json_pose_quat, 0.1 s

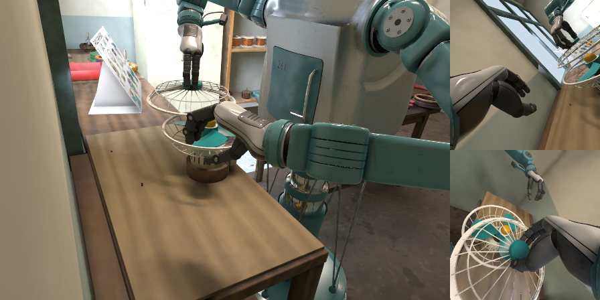R 387 -88 229, 0 1 -100, 47 88 1, 45, tips 15 12 124, 22 71 126, 5 73 125. L 490 213 206, 35 -60 -72, -36 62 -69, 28, tips 15 -25 125, 21 -68 125, 4 -69 125. Base. Camera 684 630 440, -44 -77 -46, -89 46 6
{"right": {"position": [0.387, -0.088, 0.229], "rotation": [0.000, 0.240, 0.971, 0.005], "gripper": 0.045, "thumb": [0.015, 0.012, 0.124], "index": [0.022, 0.071, 0.126], "middle": [0.005, 0.073, 0.125]}, "left": {"position": [0.490, 0.213, 0.206], "rotation": [0.097, -0.240, 0.896, -0.362], "gripper": 0.028, "thumb": [0.015, -0.025, 0.125], "index": [0.021, -0.068, 0.125], "middle": [0.004, -0.069, 0.125]}, "base": [0.000, 0.000, 0.000]}

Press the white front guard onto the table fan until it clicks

{"right": {"position": [0.380, -0.040, 0.229], "rotation": [0.001, 0.244, 0.970, 0.008], "gripper": 0.030, "thumb": [0.017, 0.030, 0.122], "index": [0.020, 0.059, 0.123], "middle": [0.004, 0.068, 0.124]}, "left": {"middle": [0.004, -0.068, 0.125]}}
